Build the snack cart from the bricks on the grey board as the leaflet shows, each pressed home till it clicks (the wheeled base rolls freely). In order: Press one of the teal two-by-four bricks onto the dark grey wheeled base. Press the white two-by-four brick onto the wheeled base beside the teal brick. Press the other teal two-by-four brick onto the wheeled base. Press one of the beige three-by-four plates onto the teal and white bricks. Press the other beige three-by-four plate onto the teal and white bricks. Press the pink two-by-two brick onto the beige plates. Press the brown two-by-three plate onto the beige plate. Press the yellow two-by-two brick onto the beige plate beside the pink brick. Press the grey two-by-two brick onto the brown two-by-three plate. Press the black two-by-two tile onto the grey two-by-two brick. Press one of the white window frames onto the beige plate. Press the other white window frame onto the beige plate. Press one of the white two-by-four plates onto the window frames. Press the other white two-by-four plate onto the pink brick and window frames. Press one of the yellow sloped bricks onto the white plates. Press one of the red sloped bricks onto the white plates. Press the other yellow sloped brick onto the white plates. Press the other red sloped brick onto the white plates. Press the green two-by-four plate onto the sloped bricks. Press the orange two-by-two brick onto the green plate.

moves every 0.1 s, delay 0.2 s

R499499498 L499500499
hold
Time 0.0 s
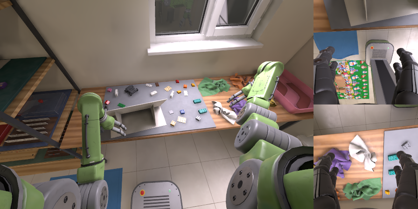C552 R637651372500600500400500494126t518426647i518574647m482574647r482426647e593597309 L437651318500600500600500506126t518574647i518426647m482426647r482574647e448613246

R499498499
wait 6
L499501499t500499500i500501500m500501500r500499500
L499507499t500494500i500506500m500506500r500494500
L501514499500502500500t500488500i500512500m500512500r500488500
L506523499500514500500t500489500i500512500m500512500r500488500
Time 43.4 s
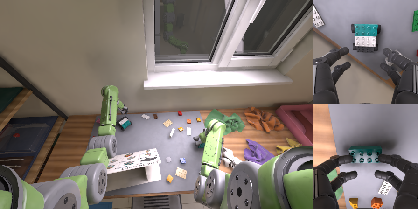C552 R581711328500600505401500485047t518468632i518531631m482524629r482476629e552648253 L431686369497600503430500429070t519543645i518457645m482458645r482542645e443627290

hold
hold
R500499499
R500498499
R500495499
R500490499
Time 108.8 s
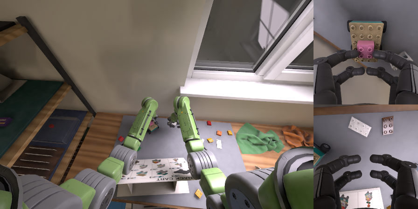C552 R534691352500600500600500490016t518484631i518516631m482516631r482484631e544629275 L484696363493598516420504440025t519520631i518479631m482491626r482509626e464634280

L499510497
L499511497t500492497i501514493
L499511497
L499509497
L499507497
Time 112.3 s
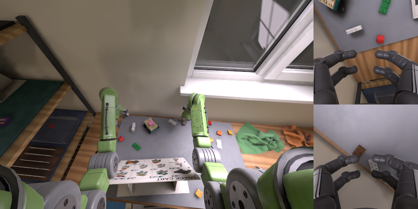C552 R551691361494599508422500438023t518481631i518520631m482519631r482480631e551632279 L435671348498600503463502407034t519525631i518475631m482476630r482524630e447632273

R503530507502535500500 L468503489
R503530508502525500500 L481502493
R502524507502513501500 L492501497
R502516505
R501508502501501500500 L500499499
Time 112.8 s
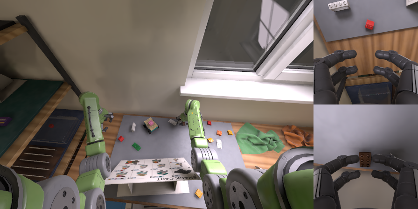C552 R553706366500599513400501494023t518481631i518520631m482519631r482480631e550636280 L417673342501600500473500404034t519525631i518475631m482476630r482524630e440631271

hold
R500499499 L500499498
hold
hold
hold
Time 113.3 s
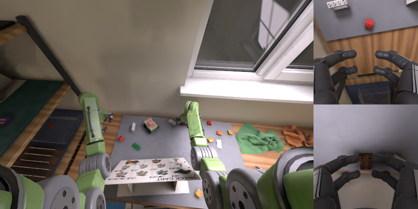C552 R553710367500599514400500496023t518481631i518520631m482519631r482480631e550636282 L416673342500600500473500404034t519525631i518475631m482476630r482524630e440632271

hold
L501499499
L501499499
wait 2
R500504503
R499507507500501500500
R499507509
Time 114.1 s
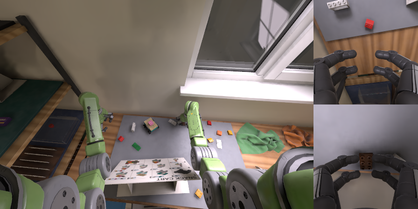C552 R553710367500599514400500496023t518481631i518520631m482519631r482480631e550636282 L417673342500600500473500404034t519525631i518475631m482476630r482524630e440632271

R500506507
R500505505
R500503503
hold
Rt500499500
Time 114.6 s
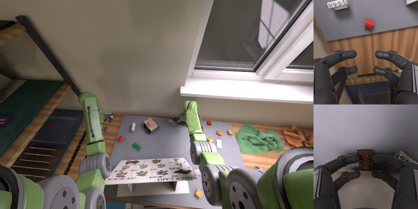C552 R553713371500599513400500496022t518481631i518519630m482519631r482480631e550634287 L417673342500600500473500404034t519525631i518475631m482476630r482524630e440632271

hold
hold
R500500499t500505501i500496501m500495500r500505500
hold
R500500500t500504500i500496500m500495500r500505500
Rt500498500i500495500m500495500r500505500
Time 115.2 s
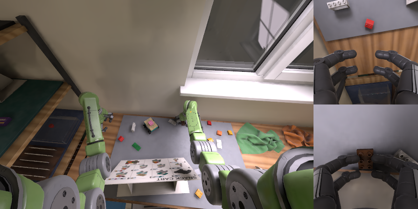C552 R553713371500599514400500496019t518483631i518518630m482517631r482482631e550634287 L417673342500600500473500404034t519525631i518475631m482476630r482524630e440632271

Ri500499500m500495500r500505500
Rm500495500r500505500
Rt500499500i500501500m500495500r500505500
Rm500495500r500505500
Rm500495500r500505500
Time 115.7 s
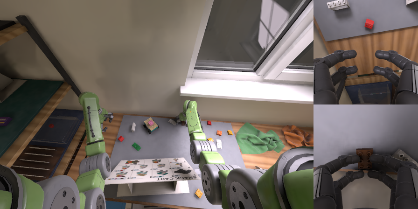C552 R553713372500599513400500496017t518482630i518515630m482510631r482490631e550634288 L417673342500600500473500404034t519525631i518475631m482476630r482524630e440632271

Rt500503499i500497499m500498498r500502498
Rt500505498i500493497m500495496r500505496
Rt500508497i500489495m500492494r500508494
hold
Rt500509496i500488494m500491495r500509495
hold
Rt500508496
R500500499
R500498499
R500496496
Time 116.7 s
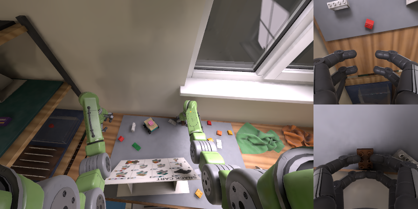C552 R553713372500599514400500496017t518483630i518516631m482506629r482494629e550634288 L417673342500600500473500404034t519525631i518475631m482476630r482524630e440632271

R500493490t500507497i500489495m500493496r500507496
R501491486t500505498i500492497m500496498r500504498
R501491486t500504498i500493498m500497499r500503499
R501492490
R500496495i500493497
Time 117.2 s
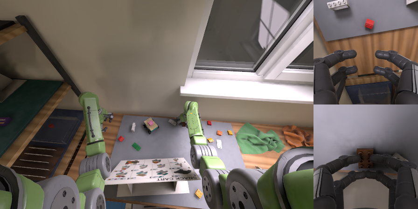C552 R553710367500599514400500496016t518483631i518516631m482506630r482494630e550636282 L417673342500600500473500404034t519525631i518475631m482476630r482524630e440632271

hold
hold
hold
R493498495500499500500
R484494492499496500500
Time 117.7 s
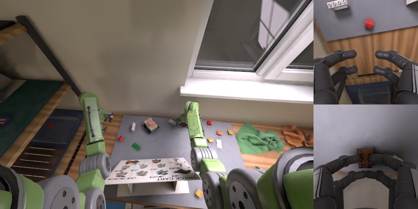C552 R553710366500599514400500496016t518483631i518516631m482506630r482494630e550636281 L417673342500600500473500404034t519525631i518475631m482476630r482524630e440632271

R472488490498489501500
R464482490498482501500
R461478491499477500500t500505497i500493496e490501497 Le500499501
R463477492499476500500i500492495m500495497r500505497e491499499
R463476493499475501500t500506497i500491495m500494497r500506497e491498502
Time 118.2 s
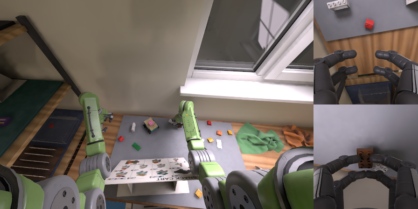C552 R540704362497599511403500477016t518483631i518516631m482506630r482494630e547637278 L417673342500600500473500404034t519525631i518475631m482476630r482524630e440632271

R460477494500476501500t500507497i500490495m500493496r500507496
R452479496500481501500t500508496i500489494m500492495r500508495 L501500499
R445481499500487501500t500507496m500493496r500507496
R440488505501493501500t500506496i500491495m500494496r500506496
R440495510t500504497i500494497m500497498r500503498
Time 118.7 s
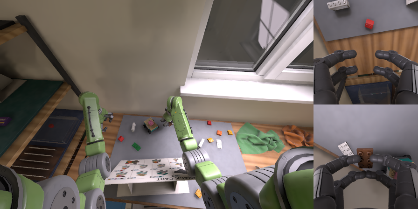C552 R517692359493599509419500441016t518483631i518516631m482506630r482494630e541635278 L417673342500600500473500404034t519525631i518475631m482476630r482524630e440631271

R447498513502500501500t500505497i500492496m500496498r500504498
R456500514t500506497i500491496m500495497r500505497
R465502513t500507496i500490495m500494496r500506496
R471502512500500501500i500489494m500493496r500507496
R479502509t500508495i500488493m500492495r500508495
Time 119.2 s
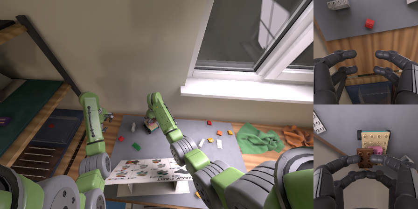C552 R489690365492599511422500438016t518483631i518516631m482506630r482494630e529629287 L417673342500600500473500404034t519525631i518475631m482476630r482524630e440631271

R485501506m500491495r500509495
R493501502t500507496i500489494m500493496r500507496
Rt500505497i500492496m500496498r500504498
Ri500494497m500497499r500503499
hold
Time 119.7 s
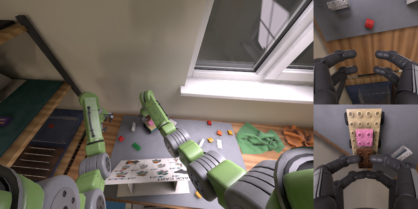C552 R480692369492599510422500438016t518483631i518516631m482506629r482494629e523624294 L417673342500600500473500404034t519525631i518475631m482476630r482524630e440631271

hold
Rt500504498i500493497
hold
R502499500
hold
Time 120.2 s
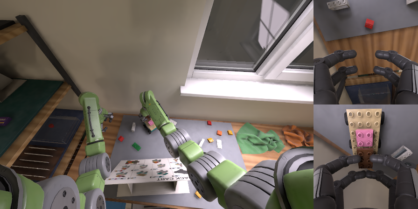C552 R480692369492599510422500438016t518483631i518516631m482506630r482494630e522624294 L417673342500600500473500404034t519525631i518475631m482476630r482524630e440631271

hold
hold
R500500499500501499500
R499502500
R499505500
R500508499
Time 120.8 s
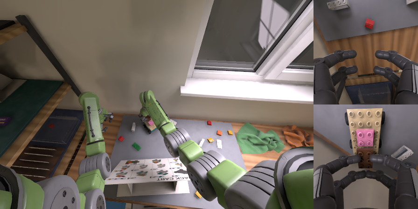C552 R480692369492599510421500439016t518483631i518516631m482506630r482494630e522624294 L417673342500600500473500404034t519525631i518475631m482476630r482524630e440631271

R501509499
R501507499
R502504499
hold
hold
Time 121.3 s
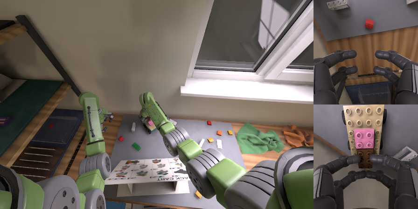C552 R480696369493599510421501439016t518483631i518516631m482506630r482494630e522623295 L417673342500600500473500404034t519525631i518475631m482476630r482524630e440631271

hold
R501500498501501500500
hold
R502501498
R502501499
R502502498
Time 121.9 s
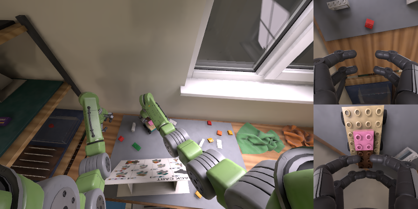C552 R480697369493599511421501439016t518483631i518516631m482506630r482494630e522624295 L417673342500600500473500404034t519525631i518475631m482476630r482524630e440631271

R501501499
R501502499
R501502499
R501505497501500501500
R502507497502500502500t500505497i500492496m500496497r500504497
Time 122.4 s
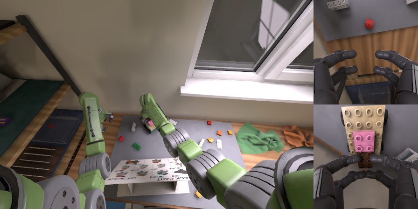C552 R480698369493599511421501439016t518483631i518516631m482506630r482494630e522624295 L417673342500600500473500404034t519525631i518475631m482476630r482524630e440631271

R503510496t500506497m500495497r500506497
R503511496t500507497i500491496m500494496r500507496
R502512496i500489496m500493496r500507496
R502510497t500508497i500488496m500492495r500508495
R502507497500500500500i500488495m500491495
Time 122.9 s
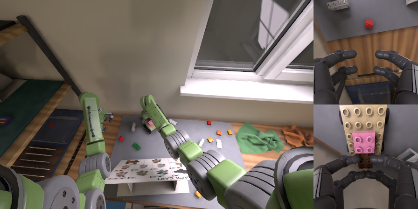C552 R480699370491599513421501439017t518483630i518516630m482506630r482494630e522626294 L417673342500600500473500404034t519525631i518475631m482476630r482524630e440631272

R502504497
R501502497499500500500
R501499498499500499500r500509495
R501499498499500499500
hold
